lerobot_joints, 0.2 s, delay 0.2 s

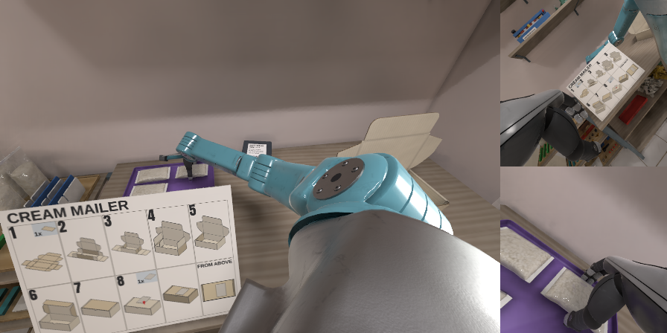R joints 46 39 -25 59 16 -62 63, 612 -519 21, 13 6 -99, 57 -82 3, 65, tips 15 8 124, 22 87 125, 4 88 126. L joints 43 54 1 128 98 -95 -8, 379 242 305, 6 -12 -99, -46 88 -14, 49, tips 15 -15 124, 21 -79 125, 4 -79 126. Torso joints 303. Base. Head -62 40. Camera 110 -75 568, 36 -68 -64, -88 -47 0
{"right_j1.pos": 46.0, "right_j2.pos": 39.1, "right_j3.pos": -25.0, "right_j4.pos": 59.3, "right_j5.pos": 16.0, "right_j6.pos": -62.0, "right_j7.pos": 62.9, "right_grip.pos": 67, "right_thumb_x.pos": 15.0, "right_thumb_y.pos": 7.7, "right_thumb_z.pos": 124.4, "right_index_x.pos": 21.8, "right_index_y.pos": 87.1, "right_index_z.pos": 125.3, "right_middle_x.pos": 4.3, "right_middle_y.pos": 87.8, "right_middle_z.pos": 125.6, "left_j1.pos": 42.6, "left_j2.pos": 53.8, "left_j3.pos": 0.6, "left_j4.pos": 128.2, "left_j5.pos": 97.9, "left_j6.pos": -95.0, "left_j7.pos": -8.2, "left_grip.pos": 51, "left_thumb_x.pos": 15.3, "left_thumb_y.pos": -14.8, "left_thumb_z.pos": 124.1, "left_index_x.pos": 21.0, "left_index_y.pos": -79.1, "left_index_z.pos": 125.5, "left_middle_x.pos": 4.4, "left_middle_y.pos": -79.3, "left_middle_z.pos": 125.6, "t1.pos": 303.4, "forward.pos": 0.0, "left.pos": 0.0, "turn_left.pos": 0.0, "pan.pos": -62.0, "tilt.pos": 40.1}

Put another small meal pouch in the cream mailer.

{"right_j1.pos": 46.2, "right_j2.pos": 39.9, "right_j3.pos": -24.6, "right_j4.pos": 61.3, "right_j5.pos": 16.6, "right_j6.pos": -64.0, "right_j7.pos": 62.5, "right_grip.pos": 52, "right_thumb_x.pos": 17.9, "right_thumb_y.pos": 47.9, "right_thumb_z.pos": 115.5, "right_index_x.pos": 20.8, "right_index_y.pos": 59.1, "right_index_z.pos": 121.2, "right_middle_x.pos": 4.6, "right_middle_y.pos": 71.5, "right_middle_z.pos": 122.6, "left_j1.pos": 42.6, "left_j2.pos": 53.8, "left_j3.pos": 0.6, "left_j4.pos": 128.3, "left_j5.pos": 97.9, "left_j6.pos": -95.0, "left_j7.pos": -8.2, "left_grip.pos": 51, "left_thumb_x.pos": 15.3, "left_thumb_y.pos": -15.2, "left_thumb_z.pos": 124.1, "left_index_x.pos": 21.1, "left_index_y.pos": -78.7, "left_index_z.pos": 125.4, "left_middle_x.pos": 4.4, "left_middle_y.pos": -78.9, "left_middle_z.pos": 125.5, "t1.pos": 303.4, "forward.pos": 0.0, "left.pos": 0.0, "turn_left.pos": 0.0, "pan.pos": -61.9, "tilt.pos": 40.1}
